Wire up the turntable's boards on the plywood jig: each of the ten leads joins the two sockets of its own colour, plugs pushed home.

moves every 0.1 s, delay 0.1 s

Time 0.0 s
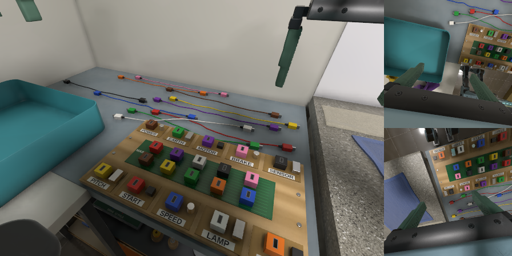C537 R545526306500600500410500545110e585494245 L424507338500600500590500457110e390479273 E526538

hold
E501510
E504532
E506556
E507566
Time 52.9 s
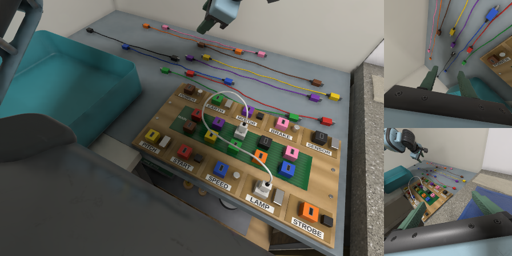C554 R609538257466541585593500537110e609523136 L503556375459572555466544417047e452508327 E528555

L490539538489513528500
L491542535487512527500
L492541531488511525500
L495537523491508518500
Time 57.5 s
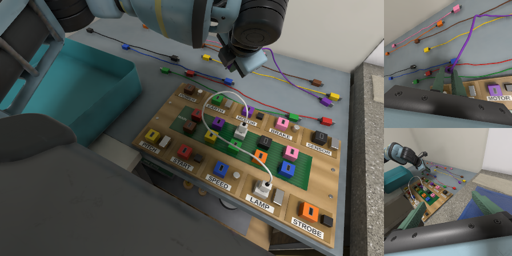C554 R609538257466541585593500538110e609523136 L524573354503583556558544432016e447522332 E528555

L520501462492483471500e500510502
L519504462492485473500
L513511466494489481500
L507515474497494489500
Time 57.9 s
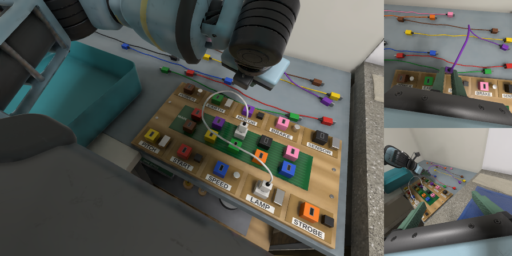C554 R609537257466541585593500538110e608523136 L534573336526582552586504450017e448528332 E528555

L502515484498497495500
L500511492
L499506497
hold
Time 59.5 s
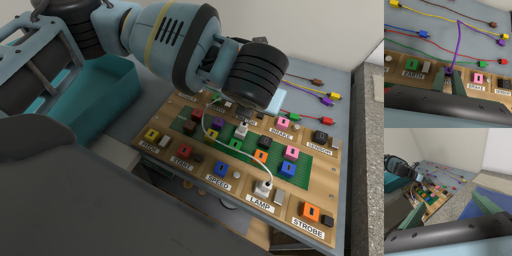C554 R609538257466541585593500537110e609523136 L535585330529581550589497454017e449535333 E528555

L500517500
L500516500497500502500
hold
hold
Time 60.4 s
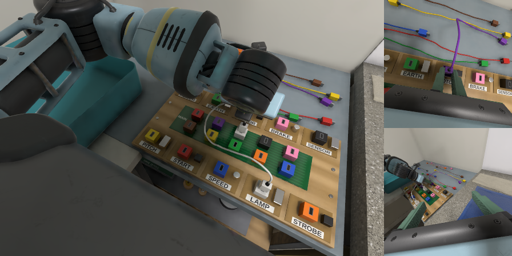C554 R609538257466541585593500537110e609523136 L535586330528582550589498454016e450535333 E528555

hold
L500501500
hold
L500498500498500501500
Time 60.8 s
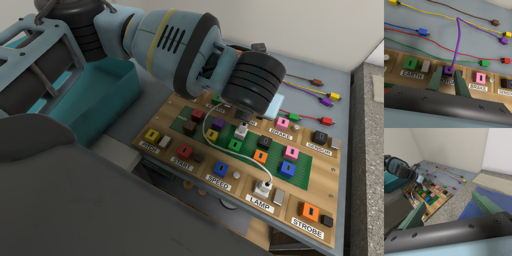C554 R609538257466541585593500537110e608523136 L535587330528582551589498454028e450536333 E528555

L500489501493500504500
L500479501486500508500
L500470501478497513500
L500464501472494515500e519477494
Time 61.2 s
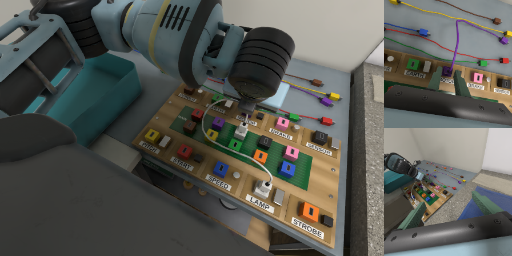C554 R609538257466541585593500537110e609523136 L535582330523588542589498454028e450533332 E528555

L500458501473489513500e521478493
L500453501477484510500e523479491
L500447503484479506500e518467488
L501438507493475501500e510456486
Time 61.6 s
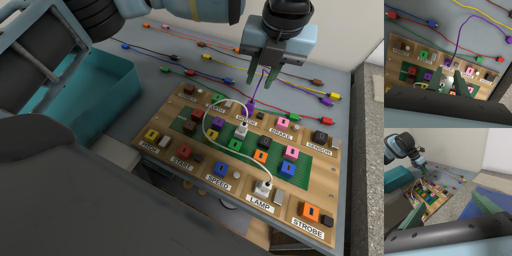C554 R609538257466541585593500537110e608524136 L535561331501600503596500473028e460520328 E528555

L501443511498475495500e501467490
L504447516500477487519
L505472525501480479500
L506493530503483472500
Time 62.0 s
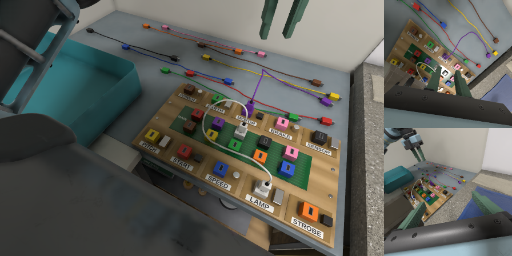C554 R609538257466541585593500537110e608523136 L536537337513599501599487508045e456510326 E528555

L506514530505486469500
L505526525506490470500
L504527516505495479500e462529509
L502520509503498488500
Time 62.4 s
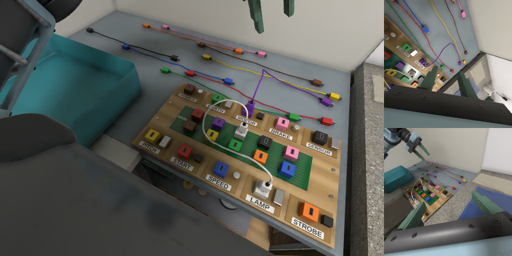C554 R609538257466541585593500537110e609523136 L538544348551585514582447524047e438523332 E528555

L502511503501500495500
L501505501
hold
hold
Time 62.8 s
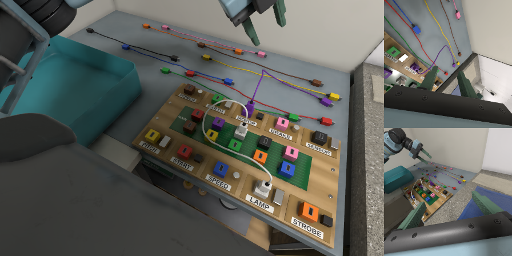C554 R609538257466541585593500537110e609523136 L539548350557581516577441523047e435525333 E528555

B500499499
B500495490
B501488473
B502479455
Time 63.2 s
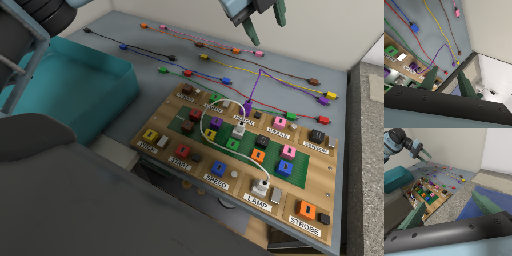C554 R609538257466541585593500537110e609523137 L539548350557581516577441523047e434525332 E528555

B503473443
B503471439
B503473442
B502477452
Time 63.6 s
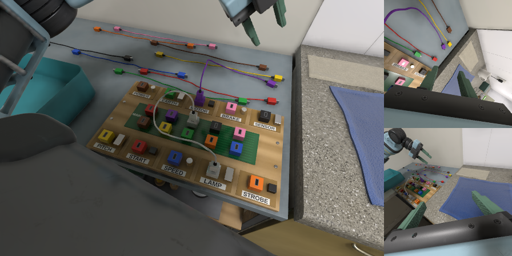C554 R609538257466541585593500537110e608523140 L539548350556581516578442523047e430525332 E528555

B501485468
B500494486
hold
hold
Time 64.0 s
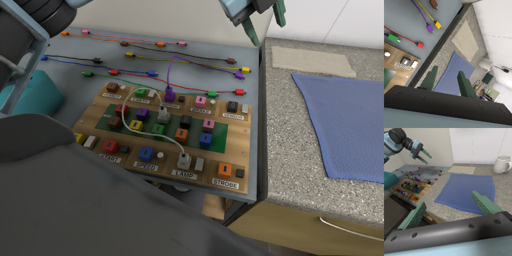C554 R609538257466541585593500538110e608523136 L539548350556581516578442523047e435525333 E528555

hold
hold
hold
hold
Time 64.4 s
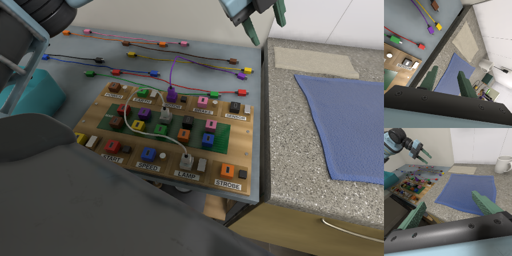C554 R609538257466541585593500537110e608523136 L539548350556581516578441523047e435525333 E528555

hold
L499503505498499499500
L499507510495497498500
L497515518486493495500
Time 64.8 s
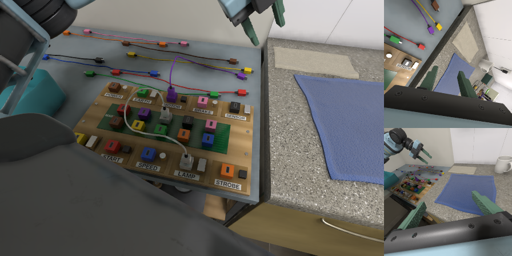C554 R609538257466541585593500537110e608523136 L539550352557581514576441527047e435527333 E528555

L496522523478489492500
L496528525473486491500
L497529524471485492500
L497530522470486493500
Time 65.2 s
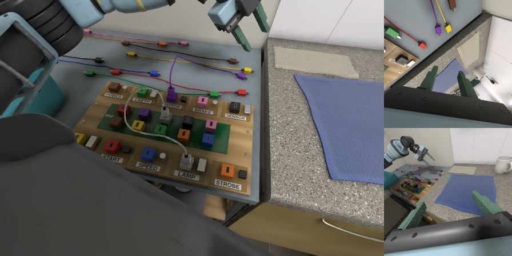C554 R609538257466541585593500537110e609523136 L537560362566575497561449561047e433538334 E528555

L497531520469487495500
L498533518468488497500
L498533517469489498500
L498532513473491499500
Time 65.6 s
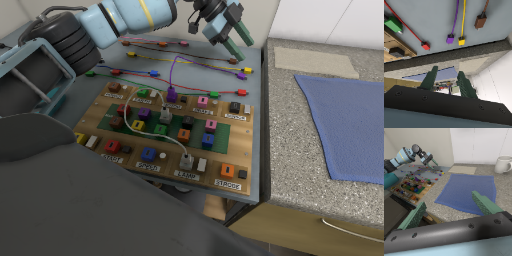C554 R609538257466541585593500537110e609523136 L536573369572566478547477586047e437546333 E528555

L499528509479493500500
L500521505488496500500
L500513502e504503499
L499506500
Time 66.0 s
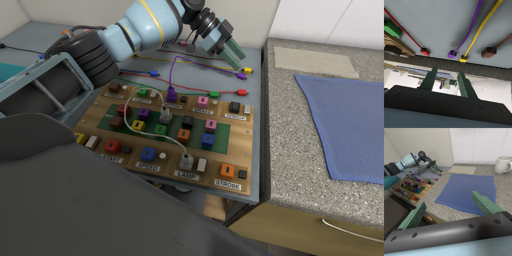C554 R609538257466541585593500537110e608523136 L535584373575558468539501592047e445553332 E528555

L499502501
hold
hold
L502503499500499500485
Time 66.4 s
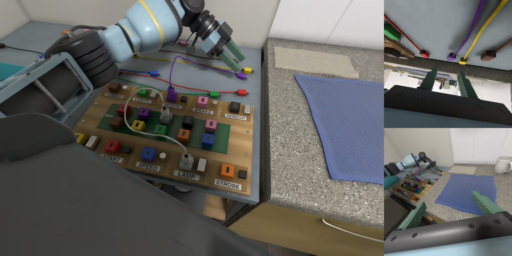C554 R609538257466541585593500537110e608523136 L535584373575559469539500592047e444553332 E528555

L504506499
L507511499500499500500
L509513499500498500500
L507515498
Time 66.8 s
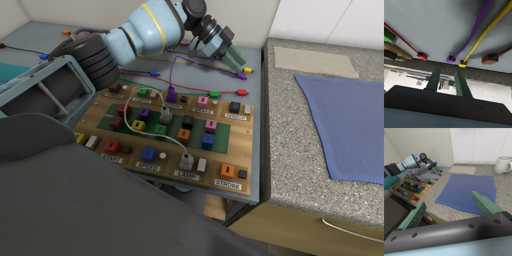C554 R609538257466541585593500537110e608523136 L538588372575559470537500593032e446555331 E528555

L504515498
L502512500
L501506500
L500503500
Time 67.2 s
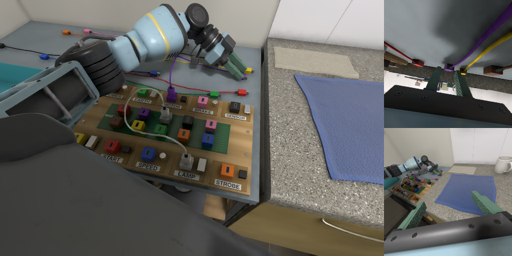C554 R609538257466541585593500537110e609523136 L539592372575559471536500593032e447557331 E528555

hold
L500503500500500501467
hold
hold
hold
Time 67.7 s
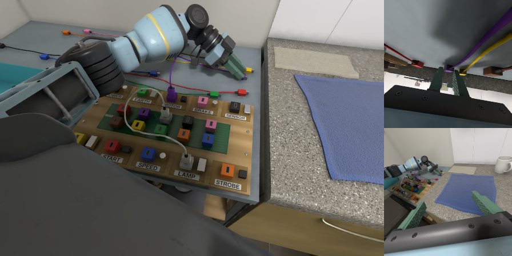C554 R609538257466541585593500537110e609523136 L539593372575559471536500593017e447557331 E528555

hold
hold
L499491499502501500500
L498479498506502500500
L496461496515504500500
